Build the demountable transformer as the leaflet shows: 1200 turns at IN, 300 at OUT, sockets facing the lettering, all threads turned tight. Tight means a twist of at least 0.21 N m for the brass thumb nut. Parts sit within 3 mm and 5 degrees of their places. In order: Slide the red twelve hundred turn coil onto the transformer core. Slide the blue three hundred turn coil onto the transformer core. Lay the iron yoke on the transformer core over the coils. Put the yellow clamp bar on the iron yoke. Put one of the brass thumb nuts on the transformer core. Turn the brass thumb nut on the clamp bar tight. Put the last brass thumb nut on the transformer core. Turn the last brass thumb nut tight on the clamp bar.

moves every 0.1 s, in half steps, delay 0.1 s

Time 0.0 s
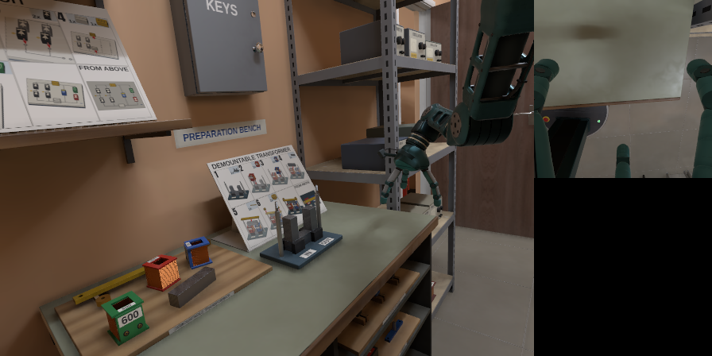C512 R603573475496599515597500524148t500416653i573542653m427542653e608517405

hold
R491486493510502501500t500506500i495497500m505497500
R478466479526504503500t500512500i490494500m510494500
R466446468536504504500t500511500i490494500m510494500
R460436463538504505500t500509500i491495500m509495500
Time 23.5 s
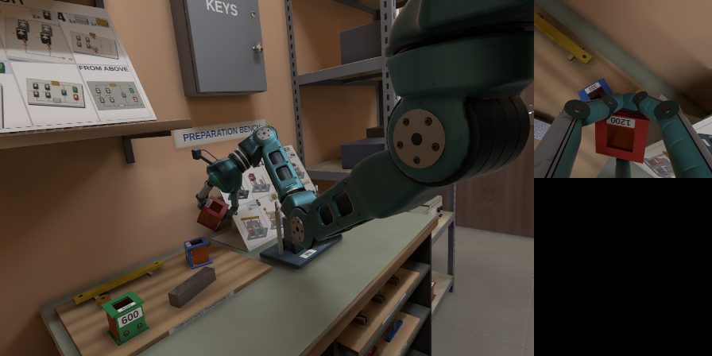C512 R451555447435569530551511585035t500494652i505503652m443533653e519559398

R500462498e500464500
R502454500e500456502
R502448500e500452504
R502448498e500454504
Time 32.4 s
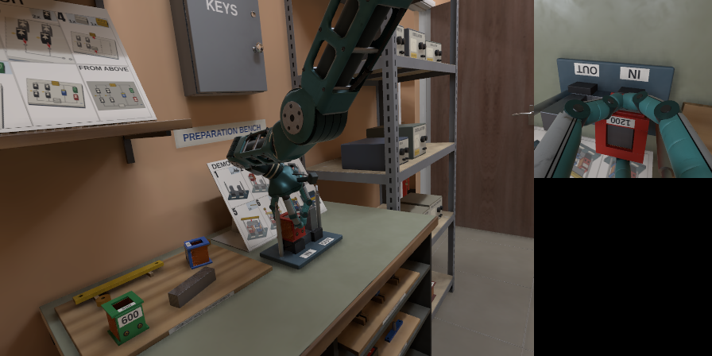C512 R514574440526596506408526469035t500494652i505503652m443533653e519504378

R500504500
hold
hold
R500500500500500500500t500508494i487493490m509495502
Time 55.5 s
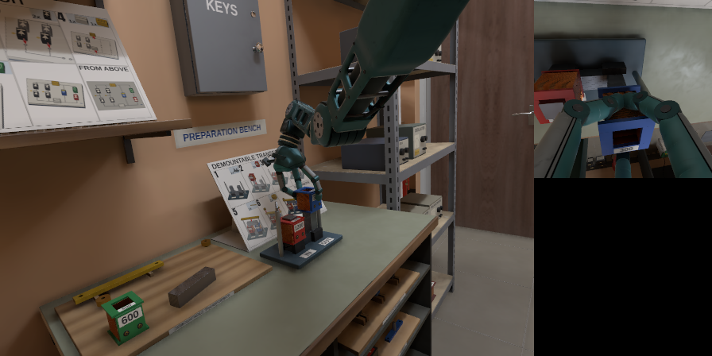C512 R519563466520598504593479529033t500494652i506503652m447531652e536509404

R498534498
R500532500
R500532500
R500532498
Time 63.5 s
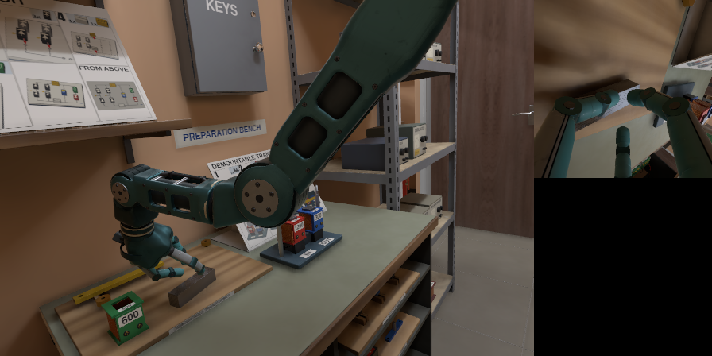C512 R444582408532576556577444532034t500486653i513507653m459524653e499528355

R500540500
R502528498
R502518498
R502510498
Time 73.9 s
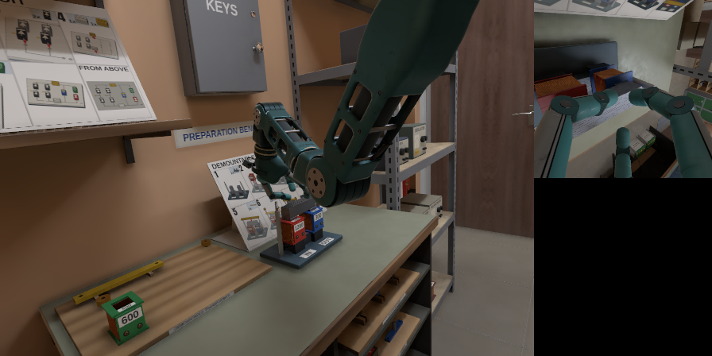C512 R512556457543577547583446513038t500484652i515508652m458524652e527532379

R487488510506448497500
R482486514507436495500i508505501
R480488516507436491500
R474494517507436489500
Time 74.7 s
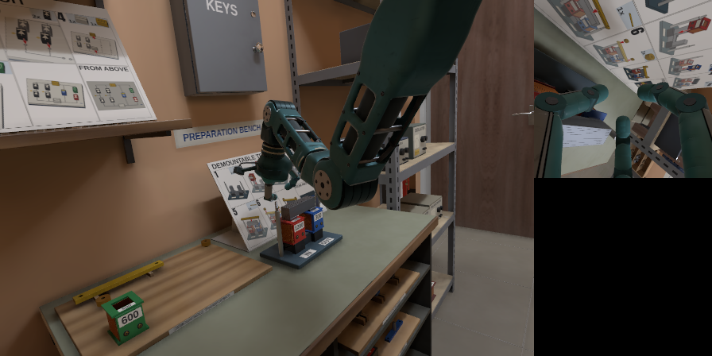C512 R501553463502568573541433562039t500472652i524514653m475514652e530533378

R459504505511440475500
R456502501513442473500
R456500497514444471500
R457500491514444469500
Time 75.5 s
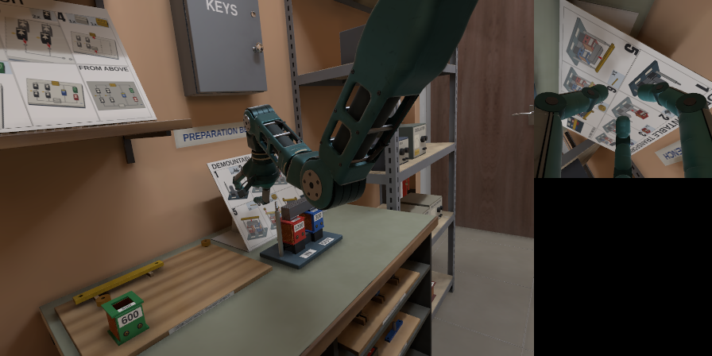C512 R483553461467562571459423548039t500472652i524514653m476514652e525532377

R464484467516448468500
R464482465518448466500
R464480463520446468500
R466480462520446468500
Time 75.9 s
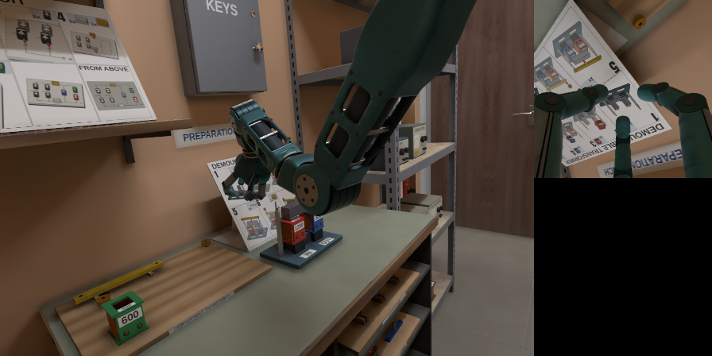C512 R475550454456563564428433517039t500472652i524514653m476514652e522533373

R469478460520446470500
R468476462522446472500
R468478462522446472500
R468478462521444474500
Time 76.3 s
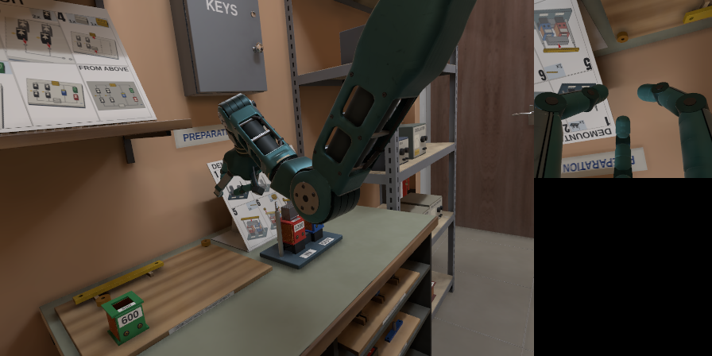C512 R468545446447565554416451477039t500472652i524514653m476514652e520535369

R466478464521444476500
R468478466521442478500
R468478466519442478500
R470476468519442480500
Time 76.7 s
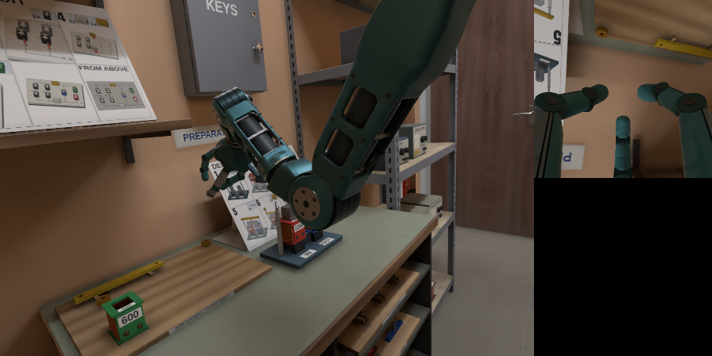C512 R461540438439569539427472437039t500472652i524514653m476514652e519536366

R469476472516440482500
R471478474516438482500
R475478477514442484500
R484486486509464491500
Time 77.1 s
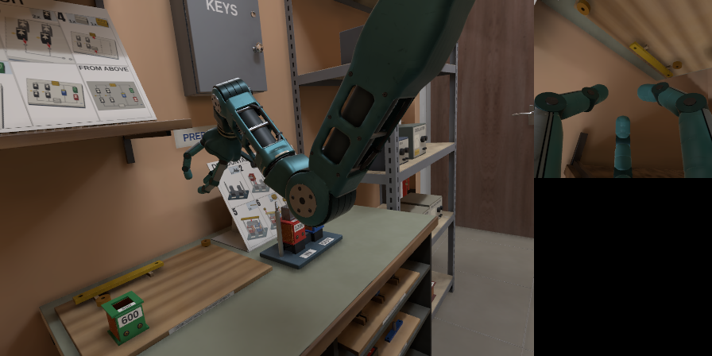C512 R454536431436574520459489410039t500472652i524514653m476514652e518535367

R495496495
hold
hold
hold
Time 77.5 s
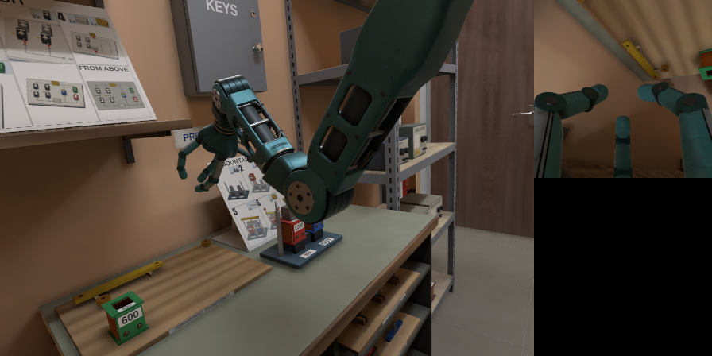C512 R453535430436575515468492405039t500472652i524514653m476514652e517534368

R500506500
R500516500e500516500
R500530500e498530502
R500540500e498542502
R500548500e502546498
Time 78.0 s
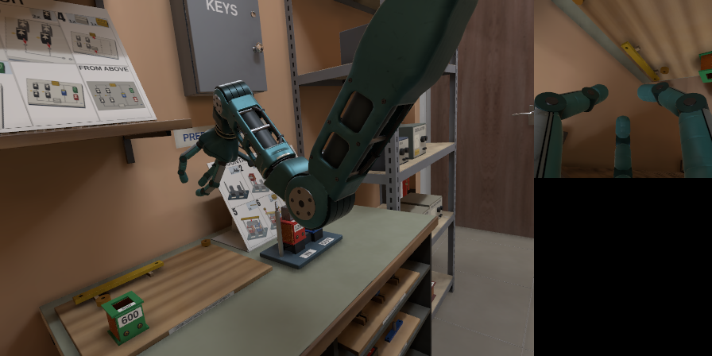C512 R453538430436575515468492406039t500472652i524514653m476514652e517537368

R500554500e504548497
R500554500e502546496
R500548500e502544498
R500540500e500542500
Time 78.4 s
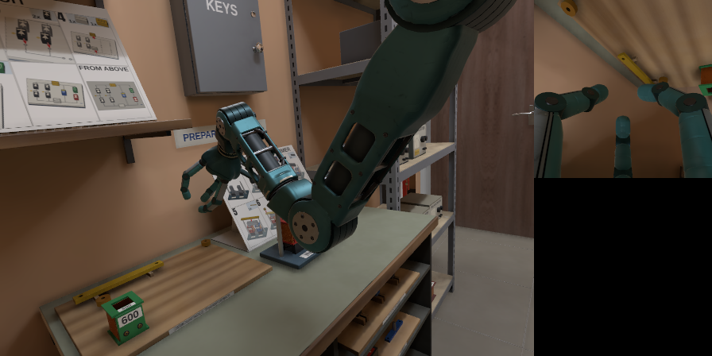C512 R453549430436575516468492406039t500472652i524514653m476514652e518547367

R500540500e500542502
R500542500e500542502
R500544500e500542500
R500540500e500540500
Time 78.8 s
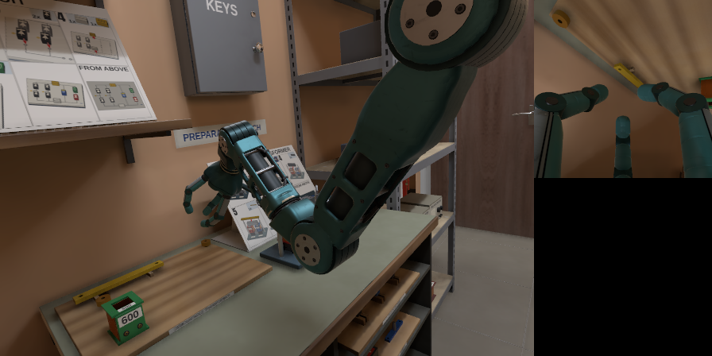C512 R453558430436575516468492406039t500472652i524514653m476514652e518556367

R500540498e500540500
R500538498e500540502
R500542500e500542500
R500540500e500542502
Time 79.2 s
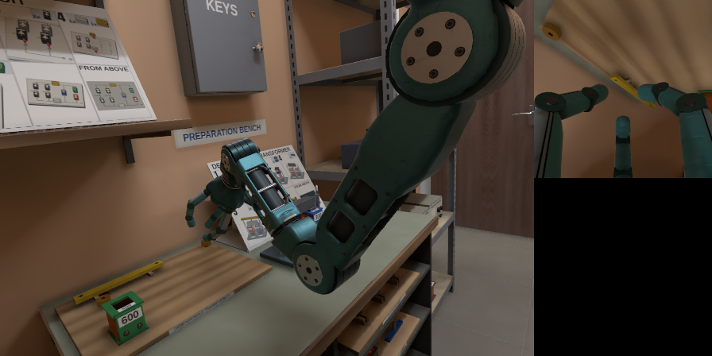C512 R453567430436575515468492406039t500472652i524514653m476514652e518565367

R500542500e500542502
R500540500e500542502
R500536500e498540504
R500526500e495534505
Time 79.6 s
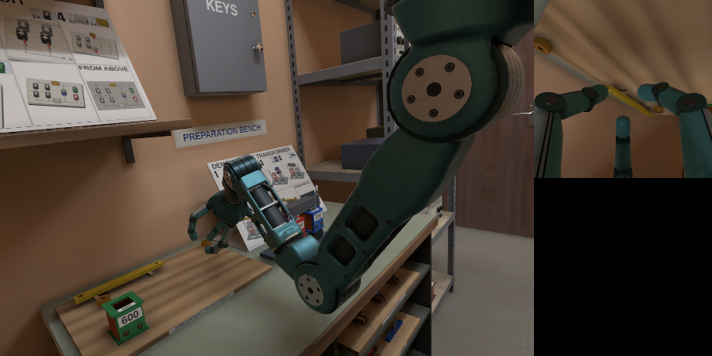C512 R453575430436575516468492406039t500472652i524514653m476514652e518574367

R500514500e496520503
hold
hold
hold
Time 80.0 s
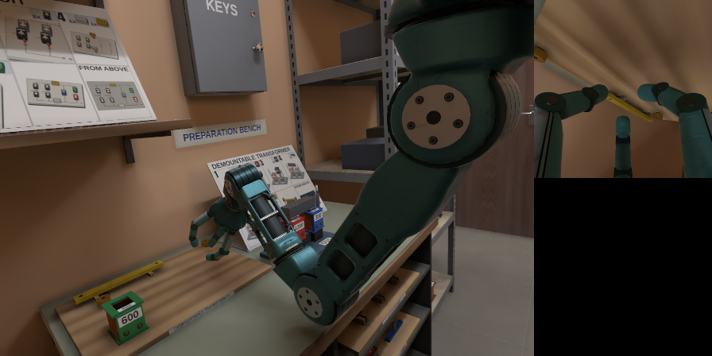C512 R453579430436575516468492406039t500472652i524514653m476514652e517578368

hold
R494502497504498499500
R468502480523496493500
R440504460544492485500
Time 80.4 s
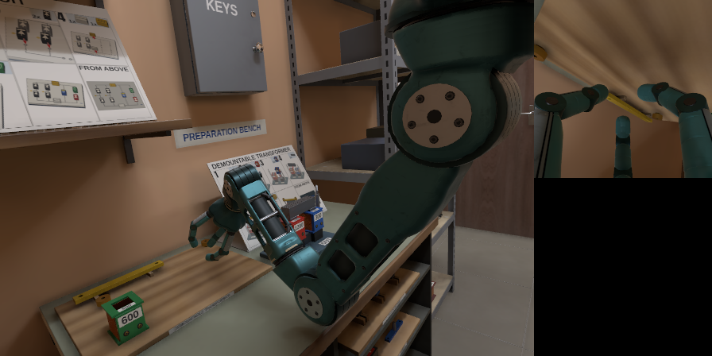C512 R452579430437576517469495405039t500472652i524514653m476514652e517578368

R421506450553484482500
R415506453553476482500
R416506463545466481500
R419508472537458480500
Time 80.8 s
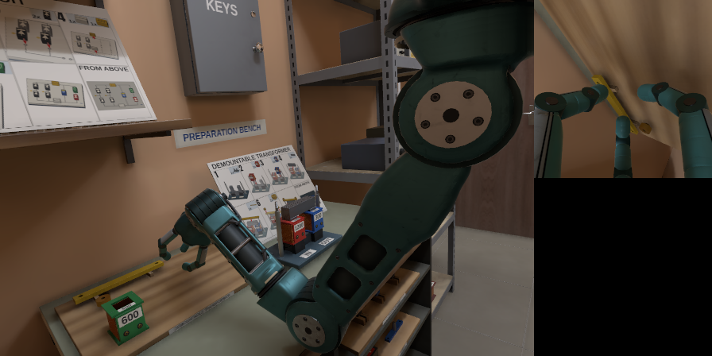C512 R435580421443574536484533407039t500472652i524514653m476514652e512581357

R422506480527452479500
R423504485517450474500
R426502493506450468500
R432502500496452465500
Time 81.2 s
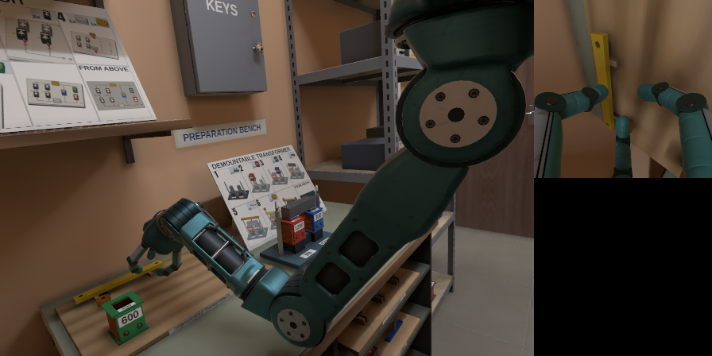C512 R419581417446579530523548415039t500472652i524514653m476514652e506577356

R439502507488456462500
R446502512483462460500
R460500511482470466500
R471500510483476472500
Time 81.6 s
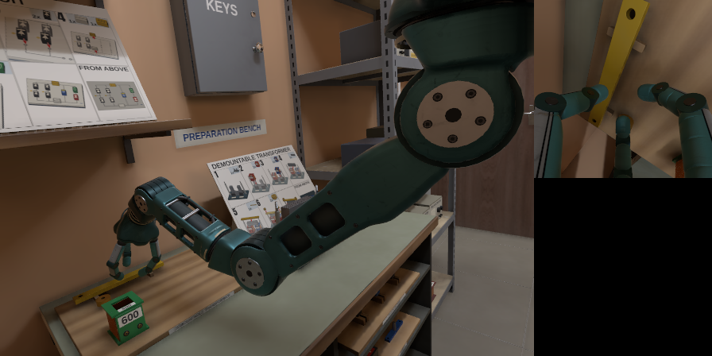C512 R408583418462592511555532423039t500472652i524514653m476514652e492561367

R475502509485480476500
R479498509488486480500
R489498505495492489500
hold
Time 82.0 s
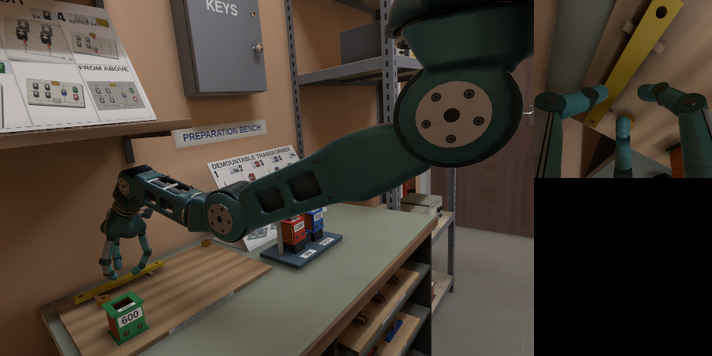C512 R402583419480598495571511430039t500472652i524514653m476514652e482541375

R502502498500500500500
hold
Rt500485500i493496501m507496501
hold
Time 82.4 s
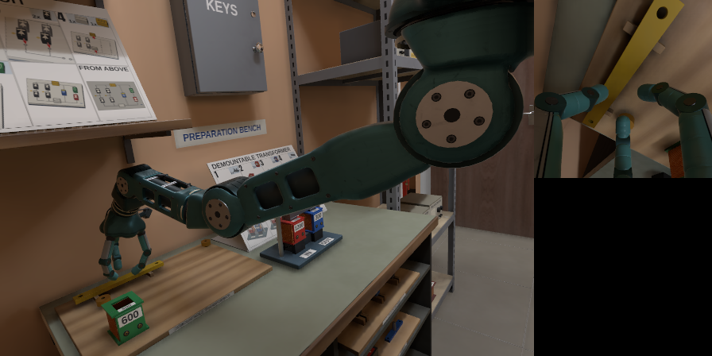C512 R402583419481598495571511430039t500472652i524514653m476514652e482539375

Rt500488500i492495500m507496501
Ri492495499m508495500
Rm506496499
hold
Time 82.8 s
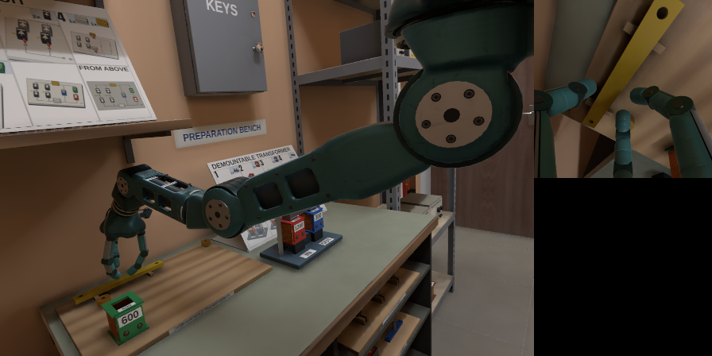C512 R402583419480598495571511430035t500458652i515508653m484509653e482539375

hold
hold
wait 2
R500516500
R498530500
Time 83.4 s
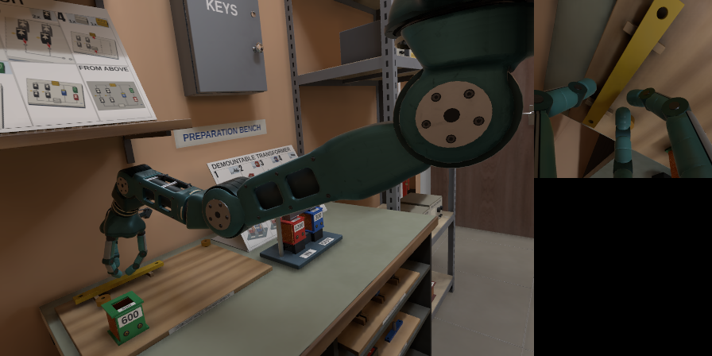C512 R402583419480598495571511430031t500457652i512507653m487507652e482539375

R498532500
R498522500
R500516502
R500512504
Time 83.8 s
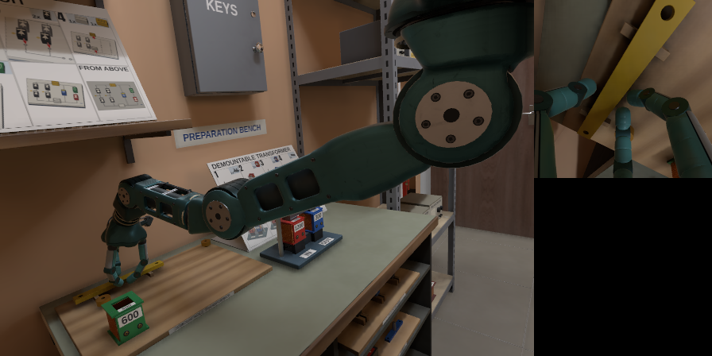C512 R402589419481598495571511430031t500457652i512507653m487507652e482539375

hold
hold
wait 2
Rt500505500i495497500m504498500
hold
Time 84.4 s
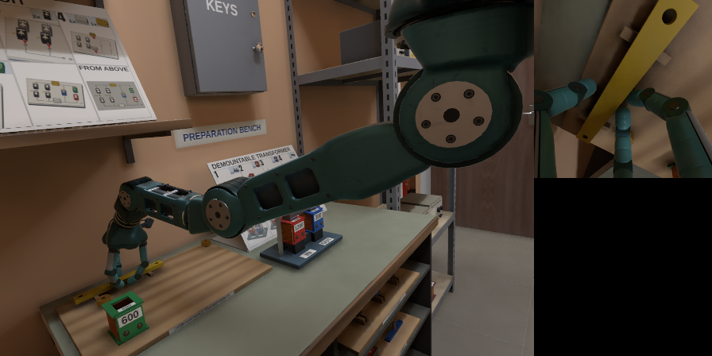C512 R402590420480598495571511430031t500457652i512507653m487507652e482539375

Rt500505500i495497499m504498500
Rt500505500i494497499m505497500
Rt500505500
Rt500505500m505497500
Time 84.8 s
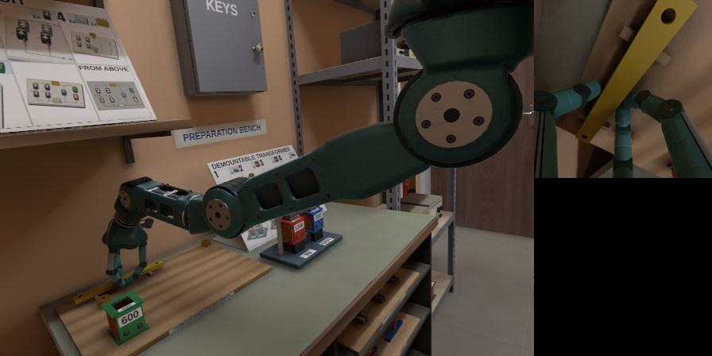C512 R402591420480598495571511430020t500463652i507504653m491505653e482539375

Rt500504499i494496496m506497496
Rt500514495i482490487m518490487
Rt500523490i472484476m527484476
Rt500526489i469482473m530483474
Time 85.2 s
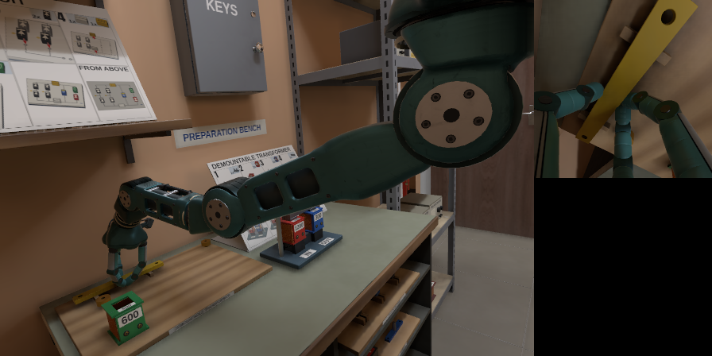C512 R402591420480598495571511430014t500467652i506503653m494503652e482539375

hold
hold
R500492500
R498482500
R498466500
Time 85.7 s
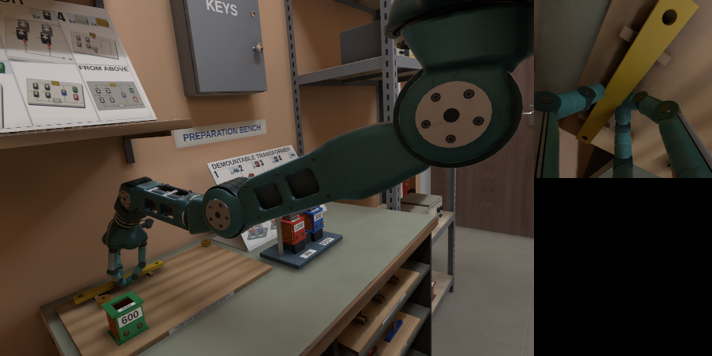C512 R402590420481598495571511430013t500468651i505503652m495503652e482539375

R500460500
R502470498
hold
R500498500
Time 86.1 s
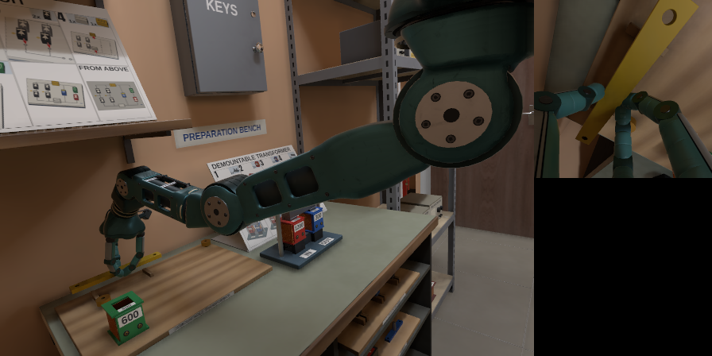C512 R402584420480598495571511430013t500468651i505503652m495503652e481538375

hold
hold
R510496497505506509500
R521494491510512519500
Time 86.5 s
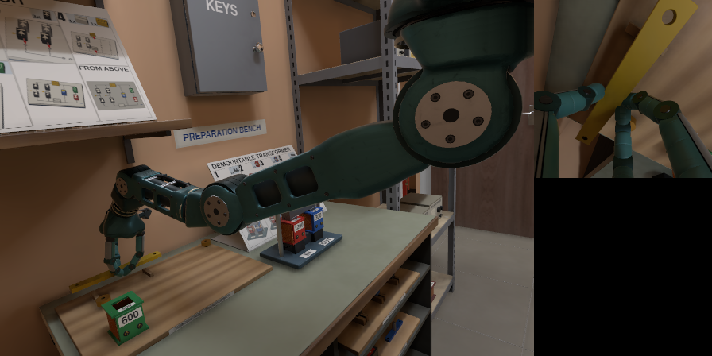C512 R402584420481598495571511430013t500468651i505503652m495503652e481537375

R530496486513514524500
R530492488513516524500
R540492485514522530500
R553490482517530538500
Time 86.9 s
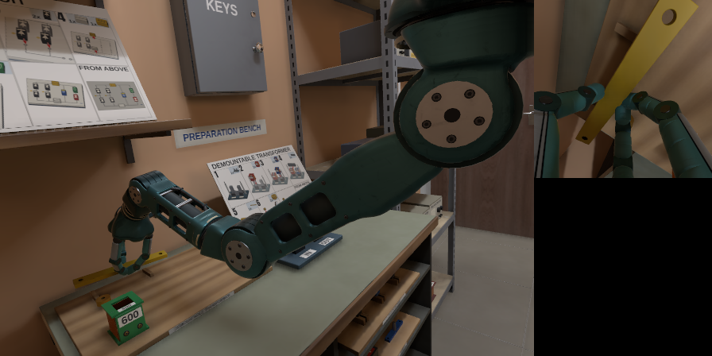C512 R406582418466594506561527426013t500468651i505503652m495503652e490557369

R569486480515538542500
R581480482511544542500
R592478487500550536500
R598476492488552531500
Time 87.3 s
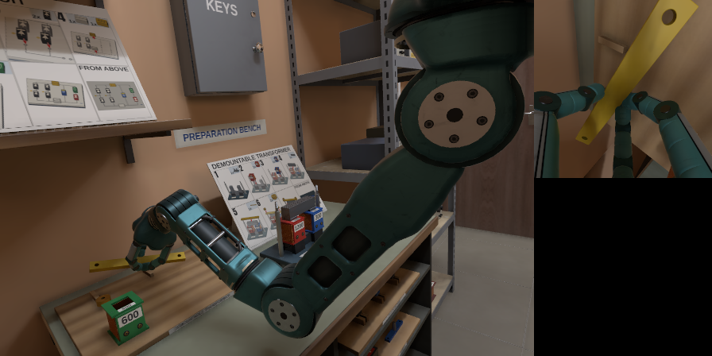C512 R419579414445579528529549418013t500468651i505503652m495503652e505577357

R603472499478550530500
R608472503472548531500
R612474508470542535500
R611476512471536539500
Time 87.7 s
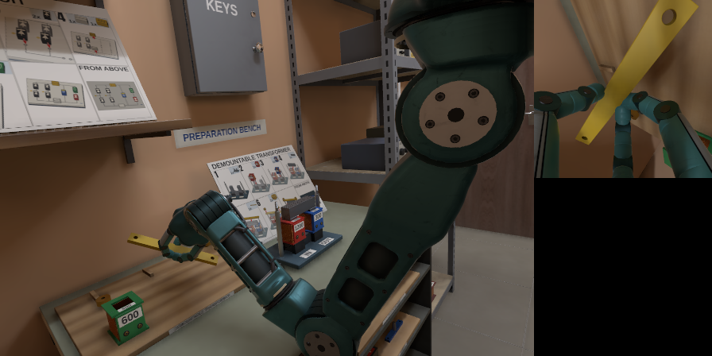C512 R441573413440570539487540409013t500468651i505503652m495503652e516584351

R577484509480522528500
R532492504
R502500500498502502500
hold
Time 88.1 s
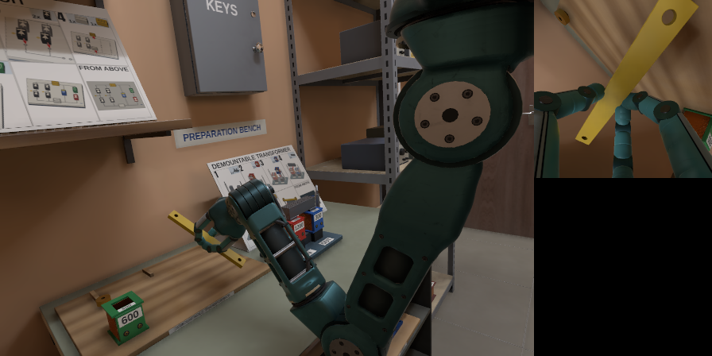C512 R457569414433562541465522409013t500468651i505503652m495503652e524587350

R500500500
hold
R502492500
R500484500e498482500
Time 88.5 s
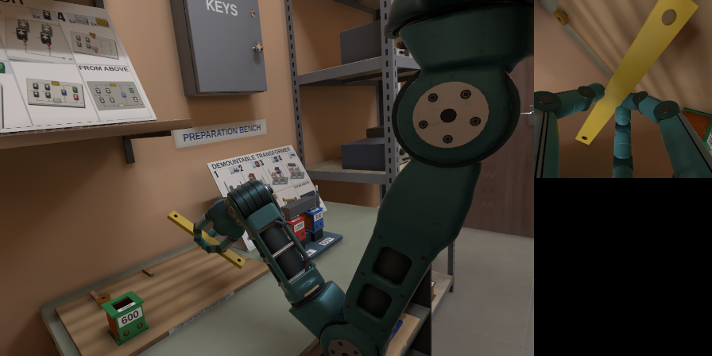C512 R457569414433562541465522409013t500468651i505503652m495503652e524587350

R498470500e500468498
R500458500e500456500
R500448500e494454503
R500446500e494454503
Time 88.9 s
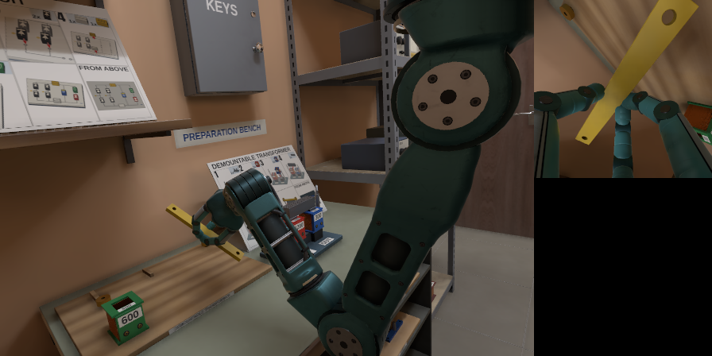C512 R456564414434562541465522409013t500468651i505503652m495503652e524582350

R500450500e496454503
R500456500e498456500
R500456500e500458500
R502458500e500458500
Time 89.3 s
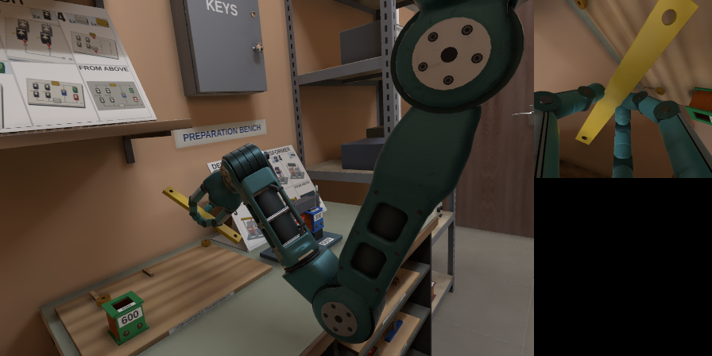C512 R456553414434562541465522409013t500468651i505503652m495503652e523572351

R502458500e500458500
R500460500e500458498
R500458498e500458498
R500458498e500458498
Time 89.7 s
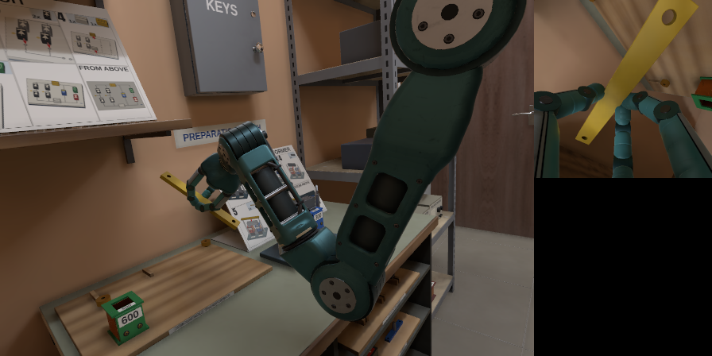C512 R456544415434562541465522409013t500468651i505503652m495503652e523563351

R500458500e500458498
R500460500e502458498
R502466500e506460497
R502476500e509468495
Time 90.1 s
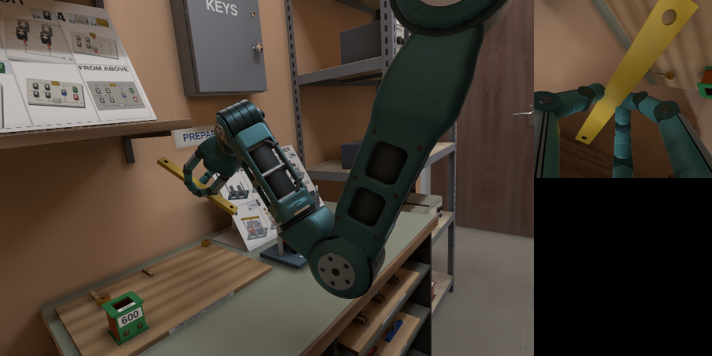C512 R456535414434562541465522409013t500468651i505503652m495503652e523554351

hold
hold
hold
hold
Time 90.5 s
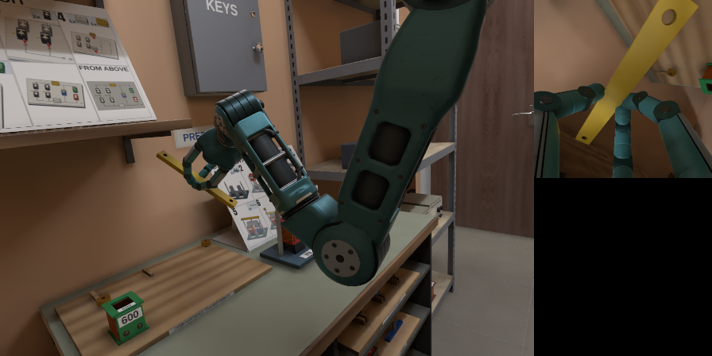C512 R457533414434563541465522409013t500468651i505503652m495503652e525550350

hold
R503500510486520512500
R505504523473538523500
R506508533468546530500
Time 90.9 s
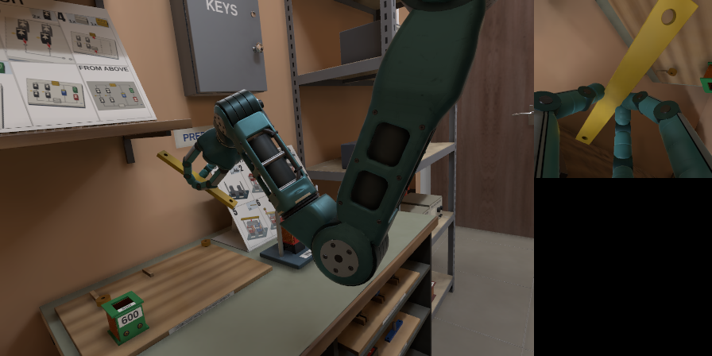C512 R457533415434562542460518410013t500468651i505503652m495503652e524550351

R508510537468546530500
R509512541466546530500
R509516543466546530500
R508518547468546532500
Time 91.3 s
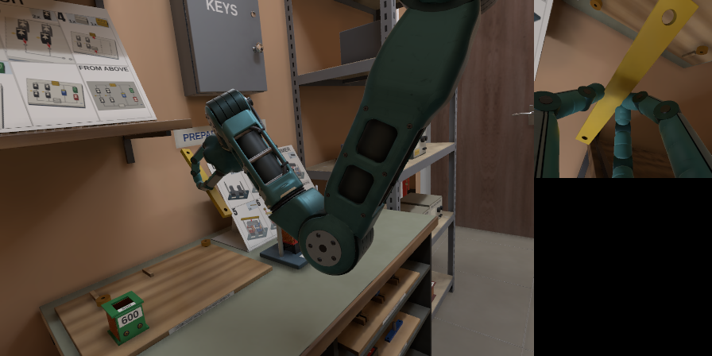C512 R458535423436558550432486428013t500468651i505503652m495503652e520548355

R510518550468544532500
R512520552468544534500
R512520552470544535500
R514520550471544537500
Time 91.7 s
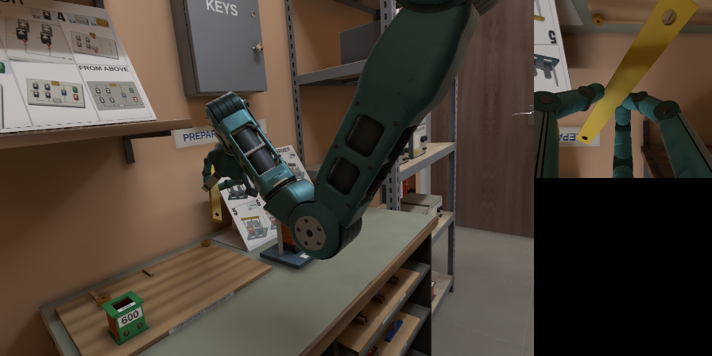C512 R461539434439555558421454460013t500468651i505503652m495503652e518545361

R514518550471544537500
R516518550471544537500
R516514550473544539500
R518514547473544539500
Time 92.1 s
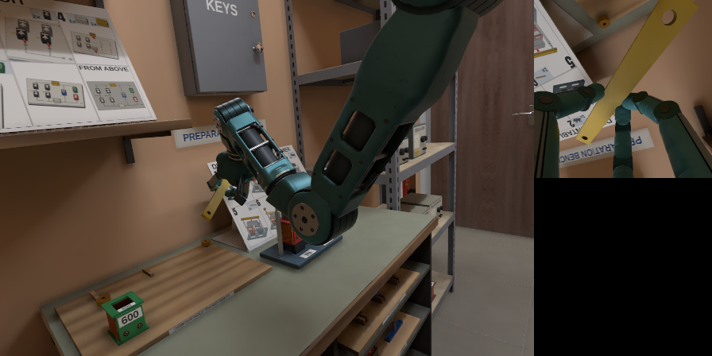C512 R464543445445551566430429497013t500468651i505503652m495503652e518542368

R519510545473544539500
R521506541473544539500
R524504537473544539500
R524500535473544537500
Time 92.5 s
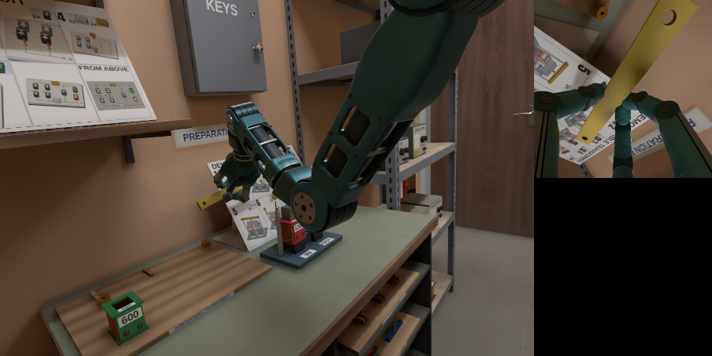C512 R468546454453550573458415531013t500468651i505503652m495503652e520540374

R526496531473544537500
R529490528473544537500
R531486524473546537500
R534484520471546537500
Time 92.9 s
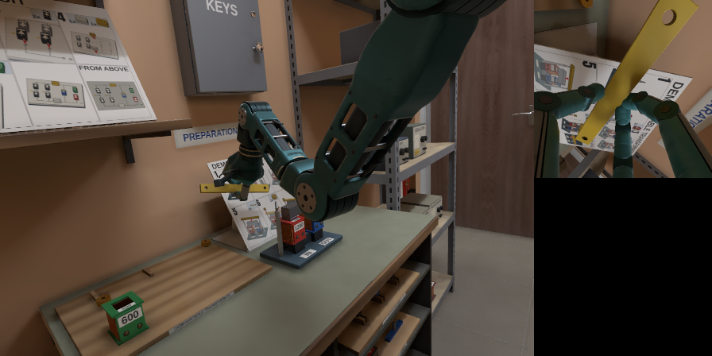C512 R474546461463552577496416555013t500468651i505503652m495503652e522537379

R536480517471546537500
R537478513472546535500
R539476511472546533500
R541472507472546533500
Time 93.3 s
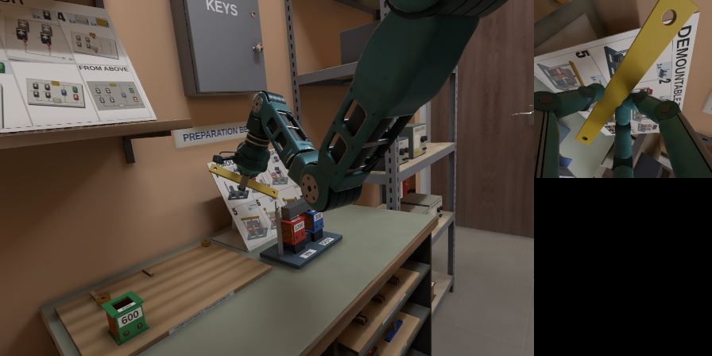C512 R482542465475560576537433565013t500468651i505503652m495503652e526535384

R544470503470546533500
R545472497470548531500
R547474496470548529500
R547478492468550528500
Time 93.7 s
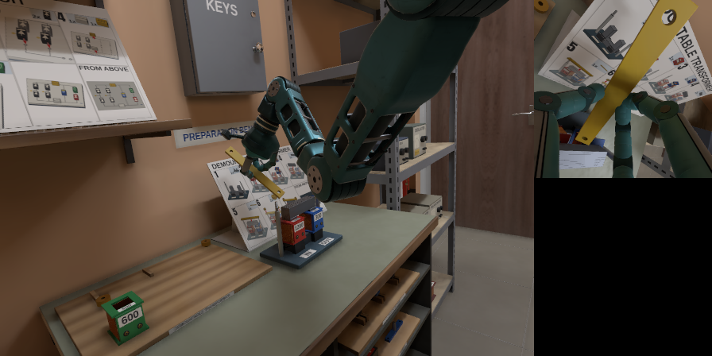C512 R491537465484570569571459557013t500468651i505503652m495503652e529533388

R550480488467550526500
R548484486467550526500
R548490484467550524500
R547500482467550522500
